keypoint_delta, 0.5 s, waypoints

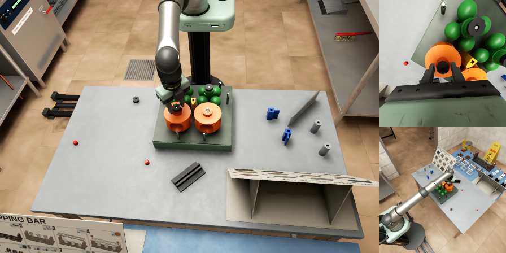R -104 749 613, 0 100 0, 81 0 58, 41. Base. Camera 912, -6 82 57, 100 7 0

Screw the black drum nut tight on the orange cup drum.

R500500501563499474437500522 B500500500
